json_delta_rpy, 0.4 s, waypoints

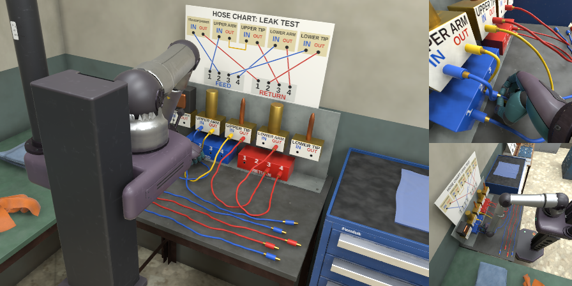R 626 148 22, 57 13 -81, 0 -99 -16, 0, tips 18 37 106, 19 55 107, 7 44 71, -10 40 62, -21 39 56. Base. Camera -553 -469 802, 80 36 -47, 44 -90 5

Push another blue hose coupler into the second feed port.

{"arm": {"position": {"x": 11.7, "y": 1.1, "z": 4.7}, "rotation": {"roll": -0.3, "pitch": -0.5, "yaw": 0.0}, "thumb": {"thumb_x": -0.2, "thumb_y": 0.5, "thumb_z": -0.7}, "index": {"index_x": 0.0, "index_y": -1.9, "index_z": -0.7}, "middle": {"middle_x": 0.0, "middle_y": 0.0, "middle_z": -3.9}, "ring": {"ring_x": 0.1, "ring_y": 1.1, "ring_z": -2.6}, "little": {"little_x": 1.0, "little_y": 1.0, "little_z": -2.0}}, "base": {"forward": -0.4, "left": -0.2, "turn_left": 0.0}}
